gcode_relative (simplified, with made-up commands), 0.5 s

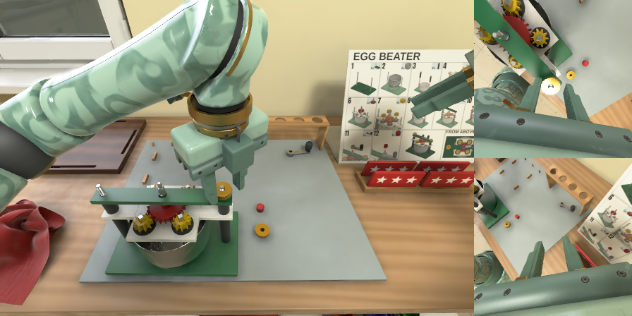R 540 -319 1092, 30 53 -79, 87 -50 0, 32. L 415 18 1019, 2 0 -100, 58 -81 1, 38. Base. Head 0 42. Camera 193 0 1280, 74 0 -67, 0 -100 0

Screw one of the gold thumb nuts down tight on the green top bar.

T2 G91 G1 X-0.5 Y1.5 Z-0.4 A-0.6 B0.5 C55.9 S38.0
